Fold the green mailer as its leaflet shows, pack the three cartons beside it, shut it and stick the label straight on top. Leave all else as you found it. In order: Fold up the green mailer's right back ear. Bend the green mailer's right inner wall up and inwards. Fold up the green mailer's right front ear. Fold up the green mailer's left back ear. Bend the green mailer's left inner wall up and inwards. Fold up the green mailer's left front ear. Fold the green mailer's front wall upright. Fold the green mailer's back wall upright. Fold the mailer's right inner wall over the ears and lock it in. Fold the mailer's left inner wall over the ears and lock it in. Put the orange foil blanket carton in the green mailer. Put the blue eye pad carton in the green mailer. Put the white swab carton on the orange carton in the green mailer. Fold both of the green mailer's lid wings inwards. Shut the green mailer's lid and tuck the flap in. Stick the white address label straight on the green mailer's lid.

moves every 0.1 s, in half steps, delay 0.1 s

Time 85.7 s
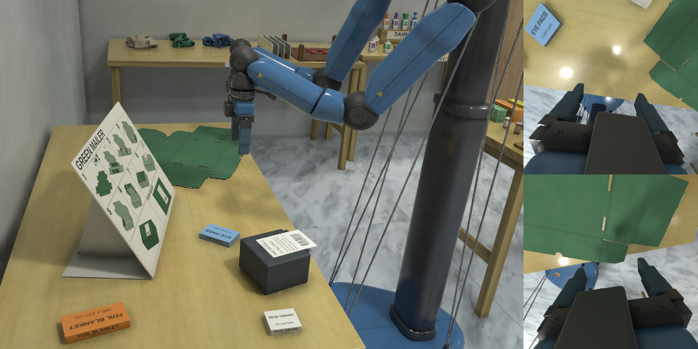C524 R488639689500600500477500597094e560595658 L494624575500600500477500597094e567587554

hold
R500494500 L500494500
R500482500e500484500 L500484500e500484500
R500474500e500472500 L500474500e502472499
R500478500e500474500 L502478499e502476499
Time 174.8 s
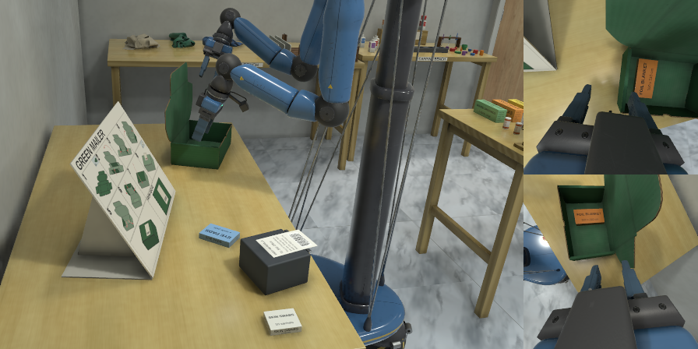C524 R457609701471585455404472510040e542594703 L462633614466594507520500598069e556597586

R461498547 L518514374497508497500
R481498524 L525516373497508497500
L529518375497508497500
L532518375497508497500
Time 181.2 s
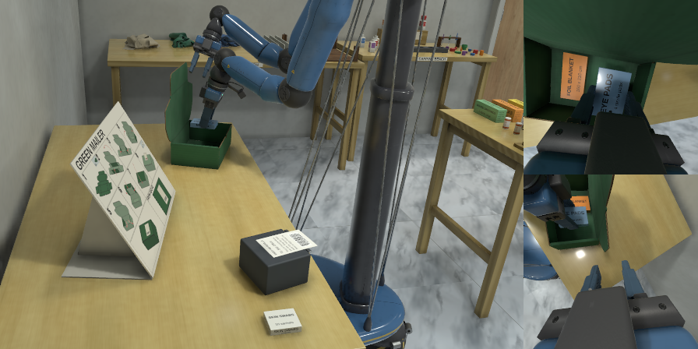C524 R448609713470585456405472511040e533591708 L460643669473596502511501599053e531592609

L487568497
L489556499
L493542501
L496530501
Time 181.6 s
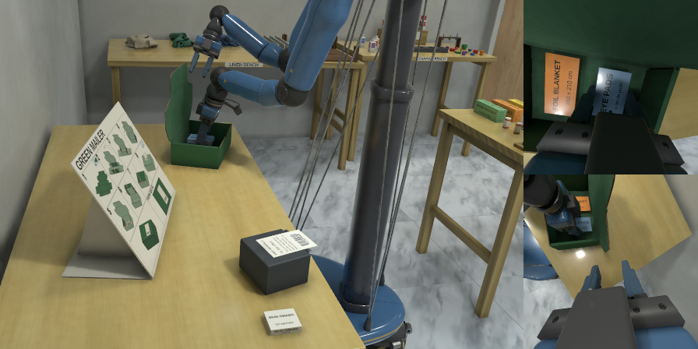C524 R448609712470585456405472511040e533591708 L457658669473596503511500599053e529591611

L496520498
L497512500
L500506500500500500514
L500504500
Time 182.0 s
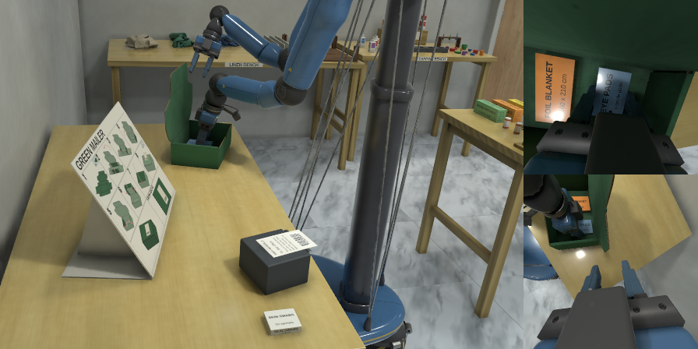C524 R448609712470585456405472511040e533591708 L457661669473596503511500599053e528591611

hold
hold
hold
hold
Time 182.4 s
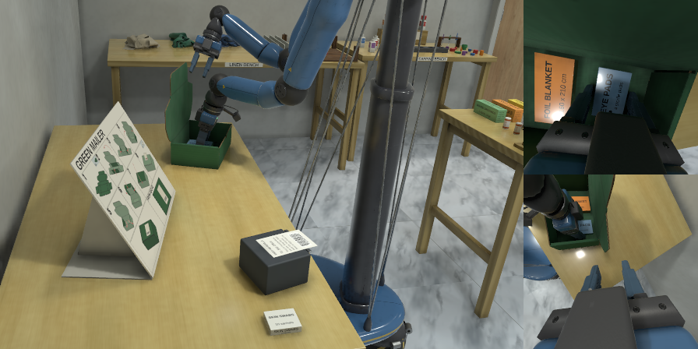C524 R448609712470585456405472511040e533591708 L457662669473596503511500599067e528591611

L500494500
L502474499
L503452497
L509436498
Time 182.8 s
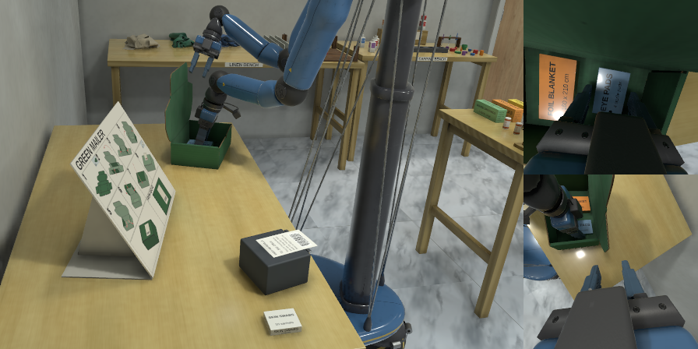C524 R448609712470585456405472511040e533591708 L457656669473596503511500599067e529591610

L514428499
L517424499
L518424490500498500500
L521430449500486500500
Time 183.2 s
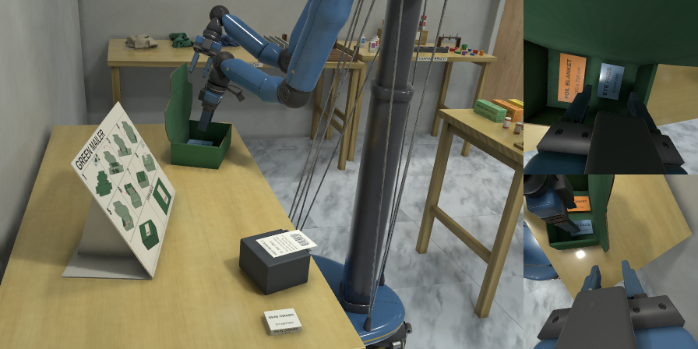C524 R448609712470585456405472511040e533591708 L460641668473596504511500599067e531592609

L523436406499474498500
L523448380499468498500
L521458369498466501500
L520464364498466501500
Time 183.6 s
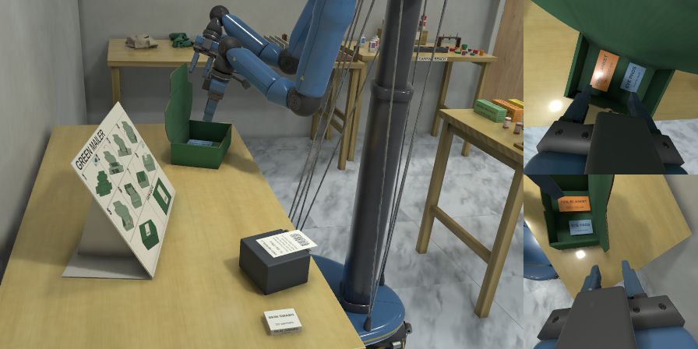C524 R448609712470585456405472511040e533591708 L465628647473596499492499600067e537595600

L520468367499466498500
L519470365499466498500
L520472364497466500500
L523478364497466500500
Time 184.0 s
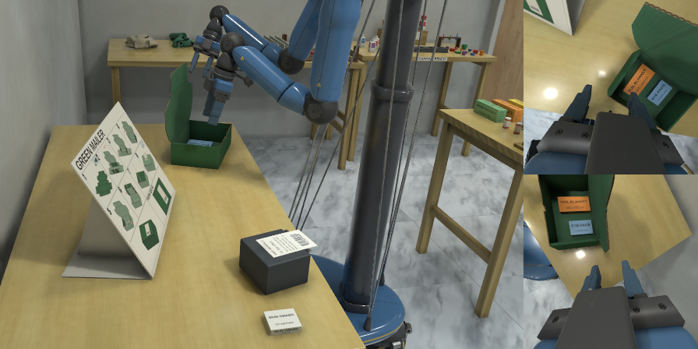C524 R448609712470585456405472511040e533591708 L469620614474596491465499594067e550597588

L525482363497466500523
L526488362497468500500
L529494362497468500500
L533500364497466500500
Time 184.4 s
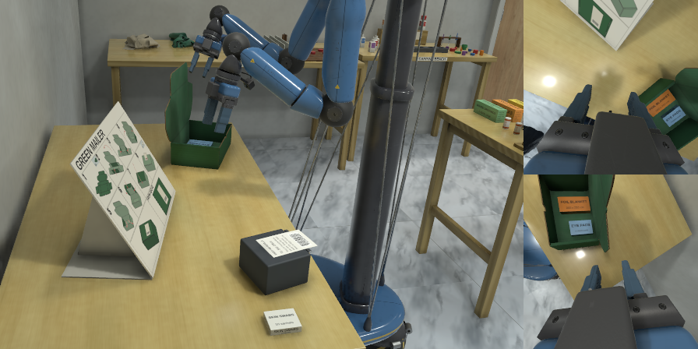C524 R448609712470585456405472511040e533591708 L474617588477596486445499584068e558597587

L534504366497466500500
L536508364497466500500
L539514365497466500500
L540518366497466500500
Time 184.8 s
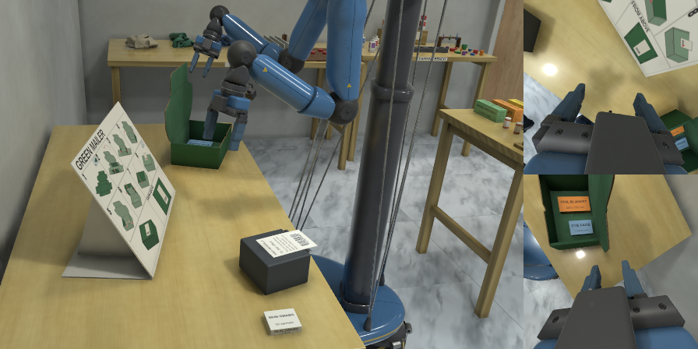C524 R448609712470585456405472511040e533591708 L482618558481596480426499567090e562596590

L540520366499466498500
L541522368499468498500
L543526369497468500500
L544528371497466500500
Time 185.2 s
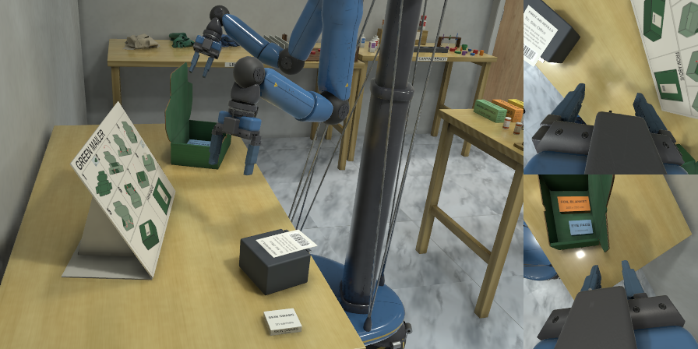C524 R448609712470585456405472511040e533591708 L490623529487596477412499547090e555597591

L545530369497466500500
L545532369497466500500
L547534371499466498500
L548534373499466498500
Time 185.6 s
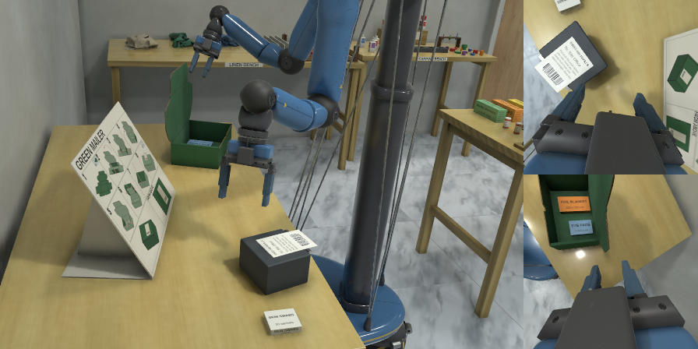C524 R448609712470585456405472511040e533591708 L501631497494596474402499520090e545596578

L548536375499468498500
L548538375497468500500
L549540374497466500500
L551540376499466498500
